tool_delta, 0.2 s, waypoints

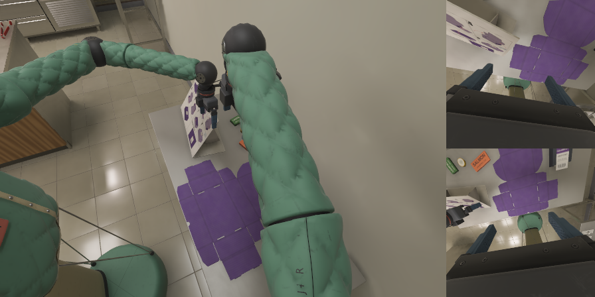R 46 438 415, 0 100 0, 41 0 -91, 110. L -52 693 667, 1 99 -15, 47 -14 -87, 110. Base. Camera 1814, 2 81 59, 100 -2 0

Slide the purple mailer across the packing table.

R500500500 L513533504504501501500 B500500500
